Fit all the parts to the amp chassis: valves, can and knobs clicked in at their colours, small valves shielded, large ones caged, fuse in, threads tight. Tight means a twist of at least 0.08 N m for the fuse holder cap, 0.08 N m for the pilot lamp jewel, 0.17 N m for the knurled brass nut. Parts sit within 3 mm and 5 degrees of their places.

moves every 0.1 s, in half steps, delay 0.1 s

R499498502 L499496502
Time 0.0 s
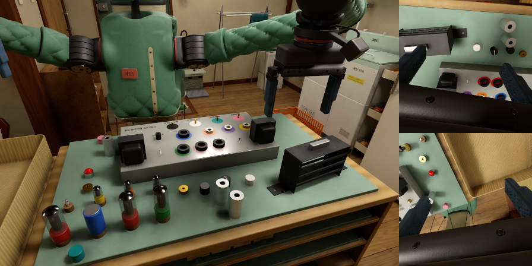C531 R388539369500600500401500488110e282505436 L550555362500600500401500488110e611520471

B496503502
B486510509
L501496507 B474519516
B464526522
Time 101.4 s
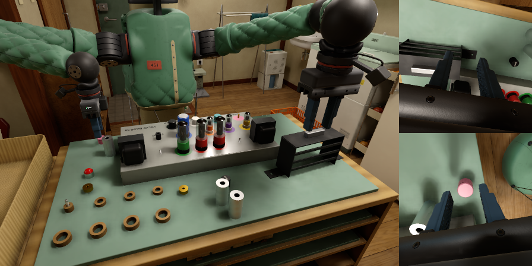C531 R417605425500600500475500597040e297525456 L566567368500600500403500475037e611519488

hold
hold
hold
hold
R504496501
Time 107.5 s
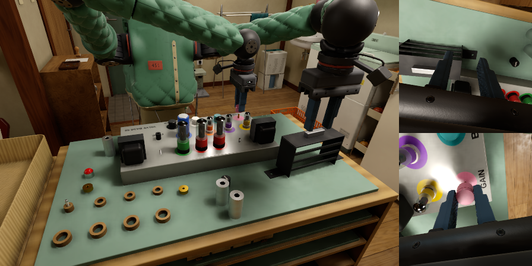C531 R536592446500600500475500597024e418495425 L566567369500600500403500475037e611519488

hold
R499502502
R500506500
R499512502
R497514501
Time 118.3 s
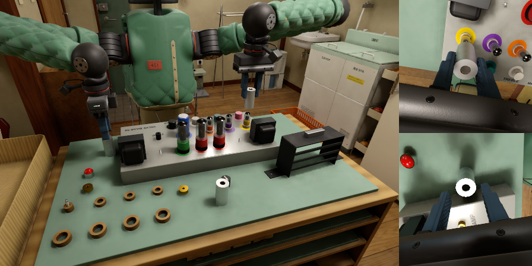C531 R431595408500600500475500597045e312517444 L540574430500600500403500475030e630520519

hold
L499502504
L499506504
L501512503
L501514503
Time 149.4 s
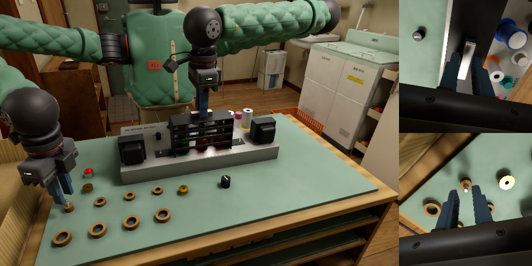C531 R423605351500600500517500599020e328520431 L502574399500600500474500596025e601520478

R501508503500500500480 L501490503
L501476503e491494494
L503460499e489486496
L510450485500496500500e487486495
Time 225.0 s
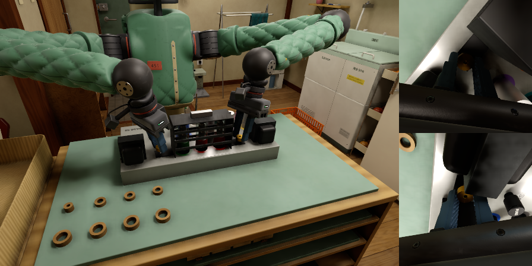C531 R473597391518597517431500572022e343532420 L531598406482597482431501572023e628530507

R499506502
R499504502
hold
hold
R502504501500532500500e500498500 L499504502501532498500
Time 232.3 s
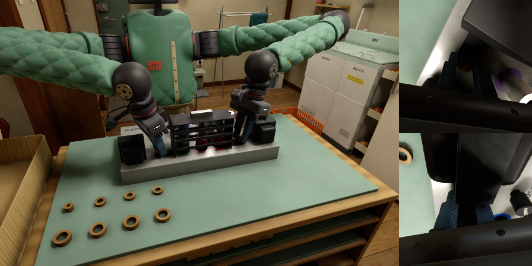C531 R474599391521597512451500587024e342529421 L531599406479597488452501588024e628531506

R498496499499590502500 L499498502500588500500
R497494501499588502500 L499498504498586499500e483524463
R499494502500582500500 L499498504498582499500
R499494502500552500500 L499498504498552499500
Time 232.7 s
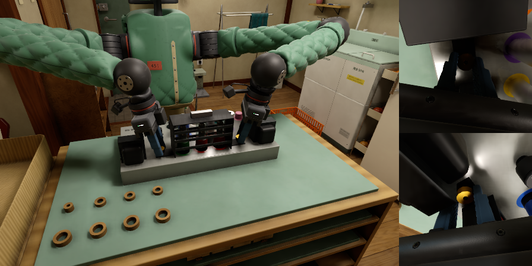C531 R474599391523597496517500599024e340521424 L531599406476597503516501599023e626536501

L499498504500518500500
hold
hold
hold
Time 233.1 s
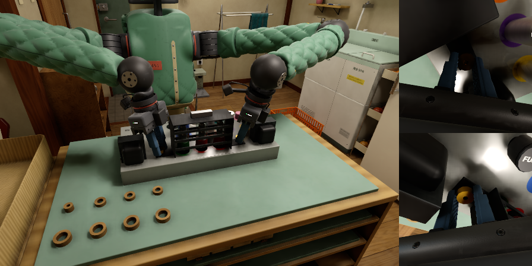C531 R474599390522597491539500592024e341518425 L531599406477597509539501592022e625538499

hold
R499494504
R499492504
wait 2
R499492504500464500510e503518493 L499498504500462500510e501494503
R498492506500426500505e501534487 L497498503500426500507
R500492506500412500500e505544483 L499498504500412500500
R499492504500410500500e510546480 L499496502500410500500
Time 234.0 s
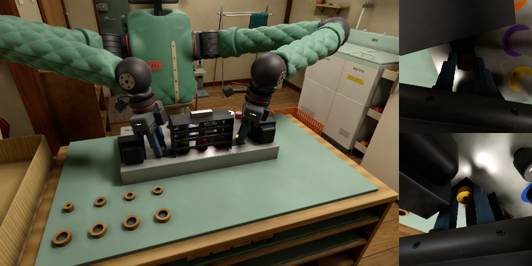C531 R474599391523597497513500599024e340521424 L531599406476597503514501599029e626535501

R499498502500412500500e518546477 L500496500500412500500
R500500500501412498500 L500498500500410500500
R499500502500412500500e530532478 L500498500500412500500
R497500503500424500485 L500498500499426502484
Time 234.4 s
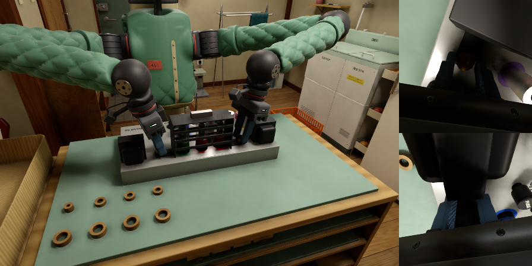C531 R474598391521597512449500586029e342529421 L531599407480597487448501585029e628530506

R499496502500486500500 L499494502499488502500e493498491
R499496502500552500500 L499496504500552500500
R499496502500584500500e489478511 L499496502501582498500
R497496501500590500500 L499496502501590498500
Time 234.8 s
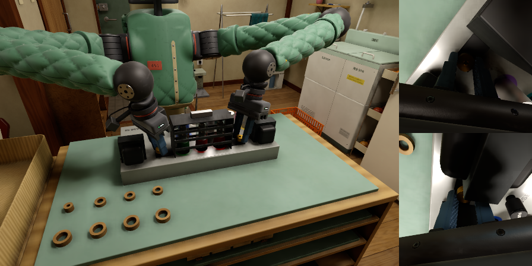C531 R473599391519597515438500578024e343530420 L531599406481597484438500578024e628530507

R497496501500590500500 L499496502498588499500e489528470
R497496501500590500500 L499496502498588499500
R499496502500588500500e512466507 L499496504498588499500e483522463
R499496504500576500510 L499496504500576500510
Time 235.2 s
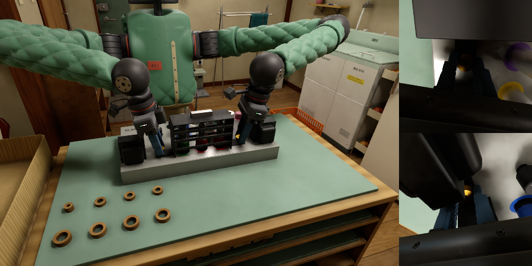C531 R474599391524597500501500600024e340523424 L531599406476597500501500600024e627535502

R499496504500514500505 L499496502500514500505
R499496504500448500500 L499494502498448499500e505496509
R499498504500416500500 L499496502498416499500e508482518
R499498504500412500500 L499498502499412502500
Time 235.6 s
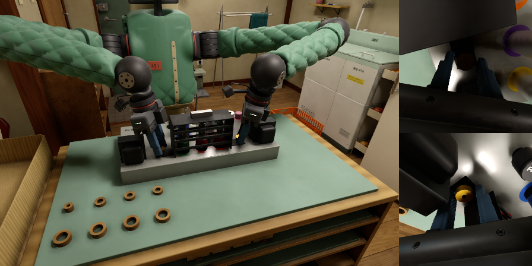C531 R474598391524597497512500599029e340521424 L531599407476597503513500599029e626536501

R499500502502412501500 L498498499499412502500e502482512
R500498500500412500500e529536477 L500498500500410500500
R499496502500412500500 L500496500500412500500
R499496504500422500485 L499496502499424502485
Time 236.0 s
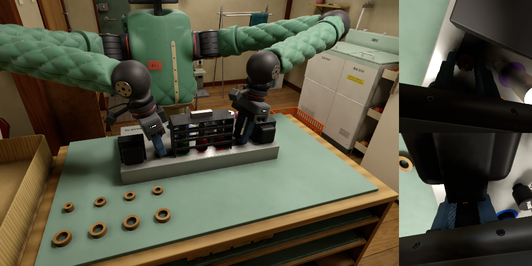C531 R474599391521597512449500586029e342529421 L531599406480597487449501586029e627530506

R499498504500486500500e512512492 L499496504500486500500
R497498501500554500500 L499496502500552500500e497520486
R497496501500582500500 L497496501500582500500
R497496501498588499500e488474513 L499496502500588500500e493532474
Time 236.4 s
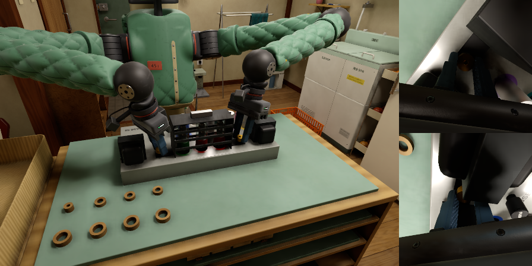C531 R474599391519597515439500579022e343530420 L531599406481597485439500579023e627529506

R497496501500590500500 L499496502500588500500
R497496501500588500500e503466510 L499496504498588499500e486524466
R497496503499590502500 L499496504498590499500
R497496503499578502510 L499496504498576499510
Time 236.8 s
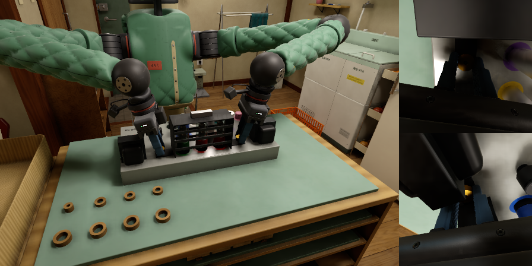C531 R474599391525597500500500600022e340522424 L531599406476597500501500600023e627534503

R497496503500516500507 L499496502500514500506e491508484
R498496506500448500500 L499496502500446500500
R499496504500418500500e507540481 L499496502498416499500e507486520
R499498502500414500500 L499498502500412500500
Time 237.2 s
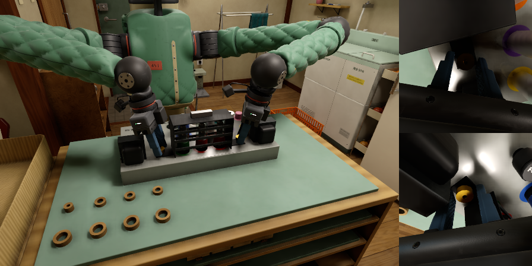C531 R474598391524597497512500599029e340521424 L531599407476597503513500599030e626535501

R499498502500410500500 L498496499500410500500e502478512
R497498501500412500500 L498498499499412502500
R499498502500412500500e533532477 L500496500499414502500e495478502
R499498504500424500484 L501498503500424500485
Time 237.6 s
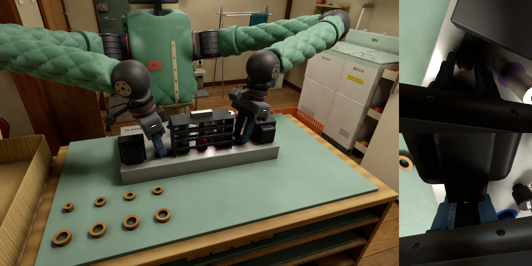C531 R473598391521597512449500586029e342529421 L531599406479597487448501586029e627530506

R499496504500486500500 L499496504500486500500
R497498501500552500500 L497496503500552500500e499522487
R497498501499582502500 L497498501500582500500
R497498501499588502500e491472511 L497498501500588500500e493530474
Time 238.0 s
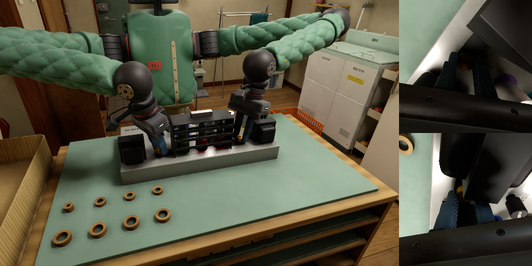C531 R474598391519597515438500579024e343530421 L531599406481597485439500579024e627529507

R497498501500590500500 L499498502498588499500
R497498501500590500500e503466510 L499498502498588499500
R497498501500592500500 L499498504499590497500
R497498503500576500510 L499496504498574499510e480514464
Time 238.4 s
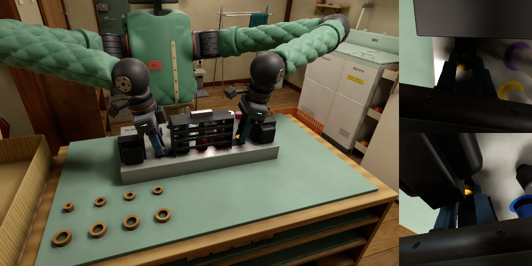C531 R474598391524597500500500600024e340522424 L531599406475597500501500600024e627534503

R499498504500516500505 L497496503500514500506
R498498506499450502500e505528487 L499496504500448500500
R499498504500418500500 L499498502498418499500
R499496502500410500500e513544479 L500496500498410499500e507484516
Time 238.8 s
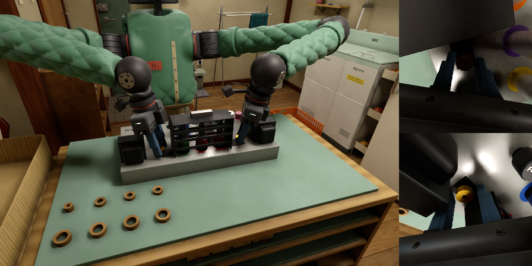C531 R474599391524597496513500599028e340520425 L531599407476597503514500599030e626535501

R499498502500412500500 L498498499500410500500
R499498502500412500500 L498496499499412502500e498480506
R499500502500412500500 L499498502499412502500
R499496504500422500485e532526479 L501496503500424500484e491476496
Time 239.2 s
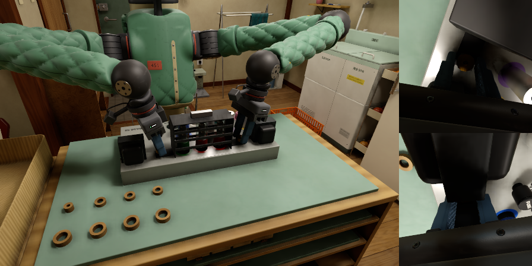C531 R473599391521597512449500586029e342528421 L531599406480597487449501586030e627530506

R499496504500486500500 L499496502500486500500
R497498501500552500500 L497496501500552500500
R497498501500584500500e487480512 L499498502500582500500e499534482
R497498501500590500500 L499498502500588500500
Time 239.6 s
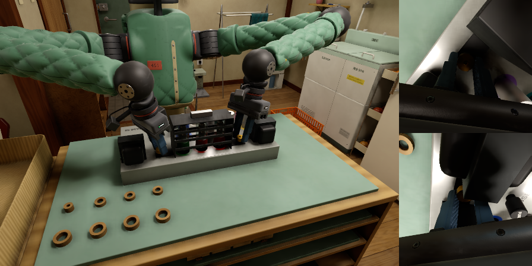C531 R474598391519597515438500578022e343530420 L531599406481597484438501579024e627529506

R497498501500592500500 L499498502500590500500e487530467
R497498501500592500500 L499498502500592500500
R497498503499590502500e511460509 L499498504501590498500e482522460
R497498503499582502500 L499498502499580497500
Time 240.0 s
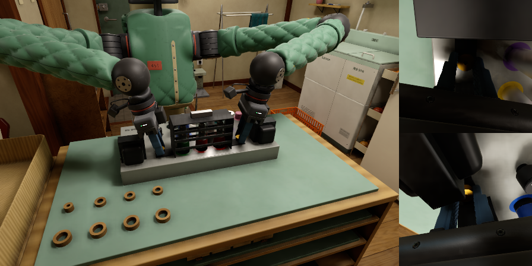C531 R474598391524597502492500600022e340522424 L531599406476597498492501600024e626534503

R497498503500554500500 L501498503500552500500
R498498506500520500500 L501498503500518500500
R498498506
hold
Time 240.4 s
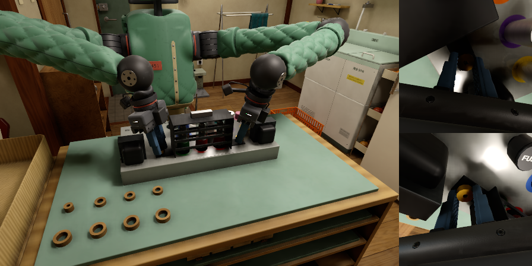C531 R474598390522597490538500592022e342516426 L531599407477597509539500592024e624536499

R498498506500496500510 L501498503498494499510
R498498506500464500507 L499498502498464499506e501496503
R498498506502430501500 L499498502500430500500
R499498504502416501500e506544481 L499496502500414500500e508486518
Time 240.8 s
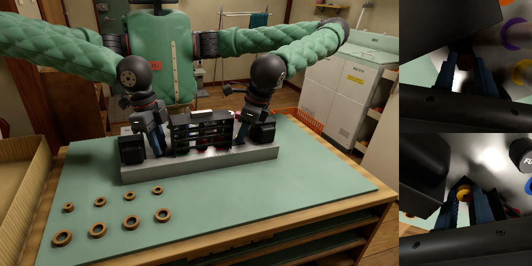C531 R474599391523597493527500596032e341518425 L531599407477597506528501596029e625536500

R499498502500412500500 L500498500500410500500
R499498502498410499500 L500496500500410500500e500478511
R497498501500410500500 L499498502500412500500
R499498502500412500500e533532477 L499496502500412500500e495474502
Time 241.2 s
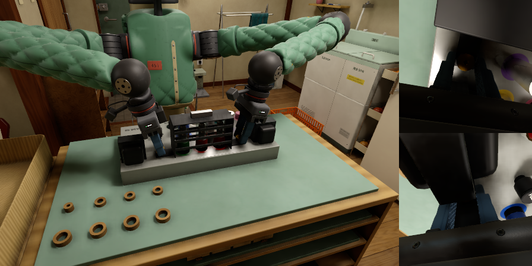C531 R473599391522597509464500593029e341526422 L531599406478597491464500593030e627531505

R499498504500426500484 L499496502499424502484
R499496504500488500500 L499496502500486500500
R500496500500552500500e494492504 L499498502500552500500e497520486
R497496501500582500500 L497498501500584500500
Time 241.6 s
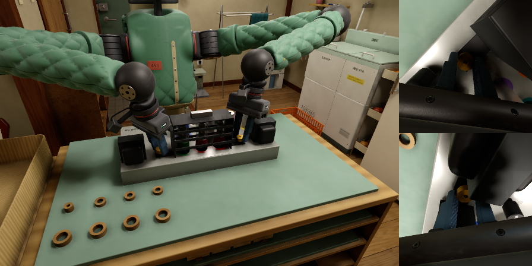C531 R473599391517597517428500569024e344530420 L531599406483597482427500569023e627527507

R497496501500588500500e488474513 L497498501498588499500
R497496501500590500500 L497498501498590499500
R499496502500590500500 L499498502498590499500e487528467
R499496502500590500500 L497498503500588500500
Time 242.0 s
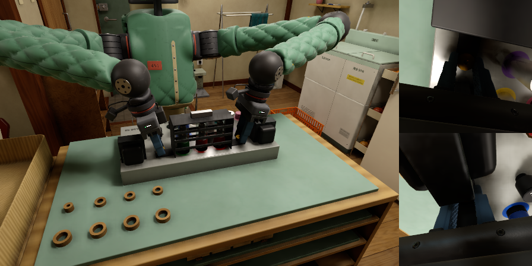C531 R474599391524597504484500599024e341524423 L531599406476597496484500599023e627533504

R499496504500578500510e517464505 L497498503500576500510e481518462
R499496504500514500505 L497498503500514500507
R499496504500448500500 L497498503500448500500
R497498503500418500500 L497496501500418500500e507488516
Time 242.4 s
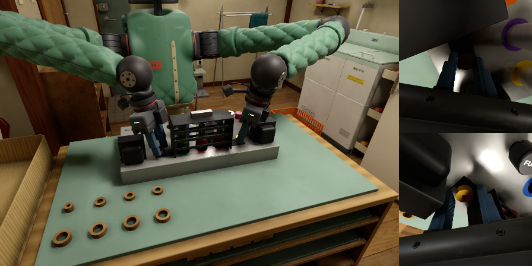C531 R474598391523597494526500596034e341517425 L531599407477597506527500596033e625535500

R499498502500412500500 L498496499500412500500
R499498502500412500500e520540478 L498496499498412499500e502480512
R499498502500410500500 L499498502499410502500
R499496502500412500500e530534478 L501496503499412502500e495476502
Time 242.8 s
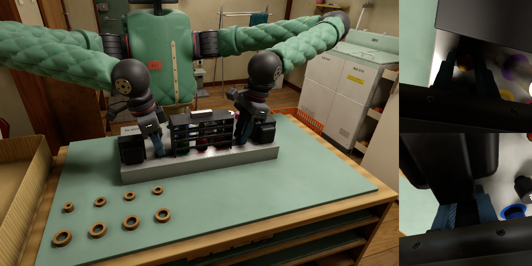C531 R473599391522597509463500593029e341526422 L531599406478597491463501593030e627530505

R499498502500426500485 L501498503500424500484
R499498504500488500500 L497496501500488500500
R499498502500552500500e493490506 L497496501500554500500e499522487
R497498501500584500500 L499498502500584500500
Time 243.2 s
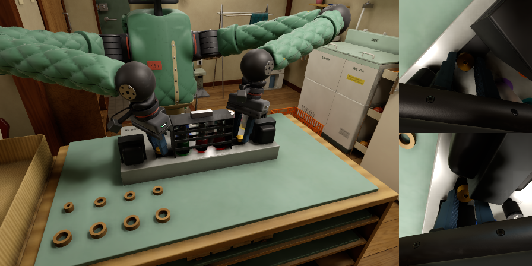C531 R473598391516597518428500569022e345530420 L531599406483597482428501569024e627527507

R497498501498590499500 L499498502500590500500
R497498501498590499500e496468511 L499498502500590500500e490530470
R497498501500590500500 L499498502500588500500
R497498501500590500500 L499498504498588499500e483522463
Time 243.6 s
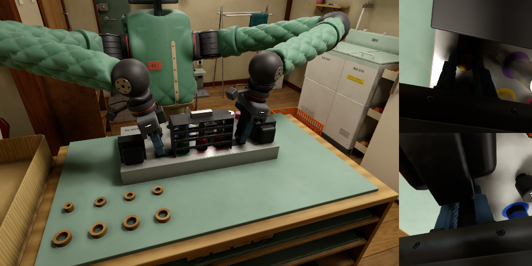C531 R474598391524597504483500599022e341523423 L531599406476597496484500599024e627532504

R497498503500578500510 L499496504498576499510
R499498504500516500507e512496496 L499496502498516499505
R498498506499450502500 L499496502500450500500
R499496504500418500500 L499496502500416500500e507486516
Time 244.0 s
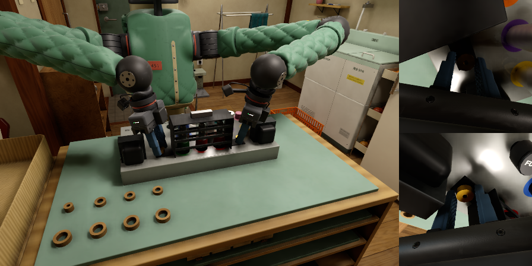C531 R474599391523597493527500596032e341517425 L531599406476597506527501596031e625535500

R497496501502412501500 L499498502500410500500
R497498501500410500500 L497498501500410500500e500478511
R499500502500410500500e524540477 L500498500500412500500
R499498502500412500500 L500496500500412500500
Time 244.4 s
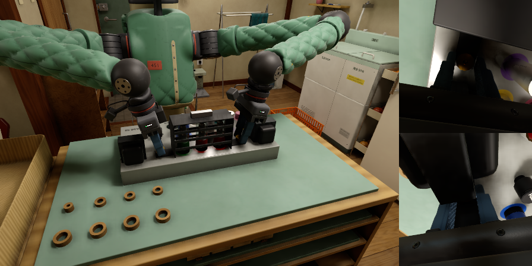C531 R473598391522597509463500593029e341526422 L531599407477597491463500593029e627530505

R499496504500424500484 L499496502500424500485
R499498504500488500500e514508493 L499498504500488500500e497500492
R500496500500552500500 L497496501500552500500
R499498502500584500500e487478510 L497496501500582500500e499532482
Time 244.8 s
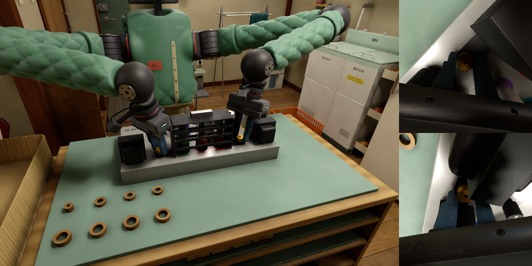C531 R473599391517597517428500569024e344529420 L531599406484597482428500569023e627526507

R499496502500590500500 L497496501500590500500
R499496502500590500500 L497496501500590500500e492532471
R499496502500592500500 L499496502500592500500
R499496502500588500500e511462509 L499496504498588499500e483522463
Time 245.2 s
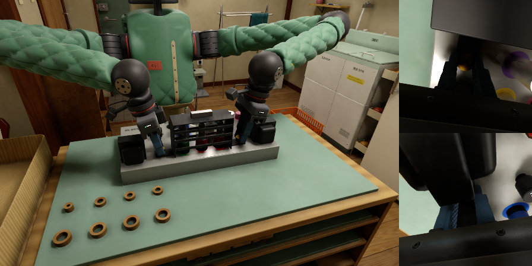C531 R473599391524597504484500599024e341523424 L531599406476597496484500599022e627532504

R499496502500576500510 L499496504498574499510
R499496504500512500505 L499496504500512500507
R500496504500448500500e503532486 L499496502500448500500e504494506
R500498504500418500500 L499496502498418499500
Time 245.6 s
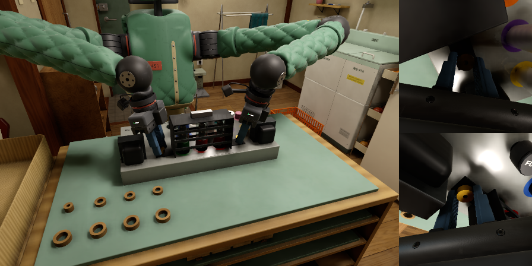C531 R474599391523597494527500596032e341517426 L531599407477597506526500596033e625535500

R499498502500410500500 L499496502498410499500e506482517
R497500501500412500500 L498500499499412502500
R497498501500412500500e524538477 L498498499499412502500e498478506
R499498502501412498500 L500498500500412500500
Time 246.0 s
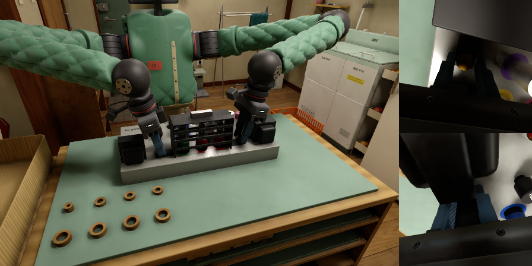C531 R473598391522597509463500593029e341526422 L531599407478597490463501593029e627530505

R499496504501424498485 L499494502500424500485e490476494
R497498503500486500500 L499496504500486500500
R499496502499552502500e496486505 L499496502500552500500e499522487
R499496502500582500500 L499498502500582500500
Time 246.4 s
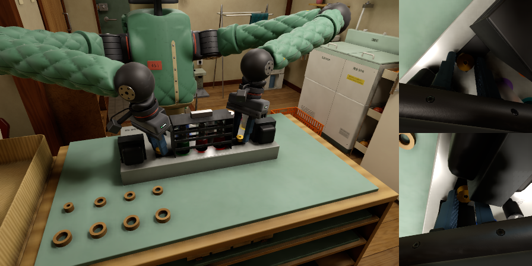C531 R473599391517597518428500569022e344530420 L531599406484597482428501569025e626525507

R499496502500590500500e490470513 L499498502500590500500e495534474
R497496501499590502500 L499498502500590500500
R499496502499590502500 L499498502500590500500e486530464
R499496502500590500500 L499498502500588500500
